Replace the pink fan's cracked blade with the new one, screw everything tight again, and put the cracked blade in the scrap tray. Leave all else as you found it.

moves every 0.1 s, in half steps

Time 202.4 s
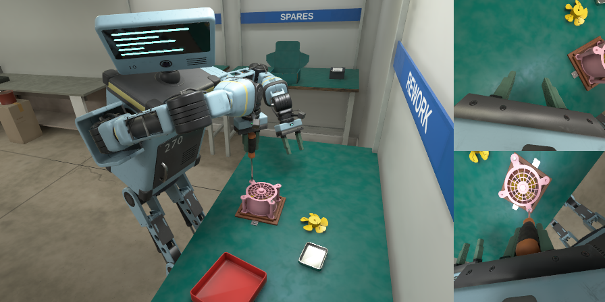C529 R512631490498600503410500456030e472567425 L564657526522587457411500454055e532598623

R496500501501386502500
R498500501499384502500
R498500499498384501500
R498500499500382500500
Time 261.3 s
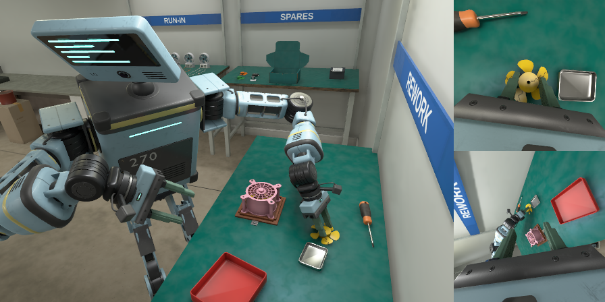C529 R469607383579557522454579460056e355605372 L572682433535589471437500423040e562605520

L500500500500500500490
L500500500500500500490
L500500500500500500490
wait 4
L493460496500504500500
L482422489502510501500
L459412475503518503500
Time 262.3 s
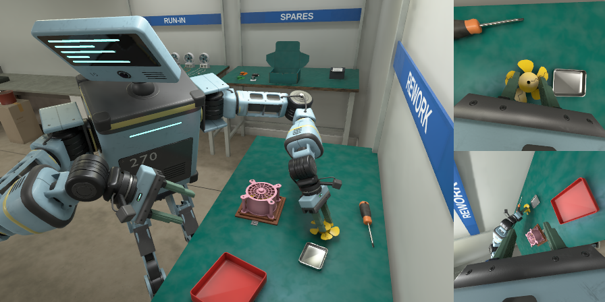C529 R469606383579557522454579460056e355605372 L570674432534589471434500425039e562603521

L436430461503524503500e503476476
L418456450502528501500e502484453
L407478443502528501500e500492437
L402492440502528501500
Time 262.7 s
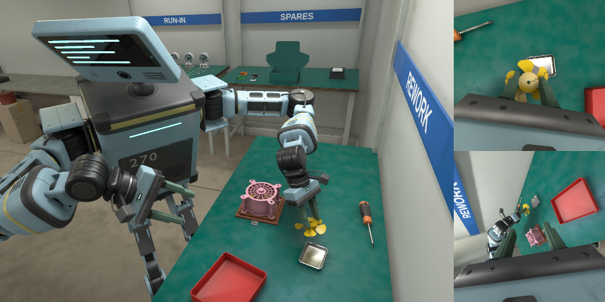C529 R469607383579557522453579461056e355605371 L553663422526591467421501439039e562600512

L402492438501526502500
L402498440501526502500
L402500440499528502500e482502422
L402502440498528501500e478500421
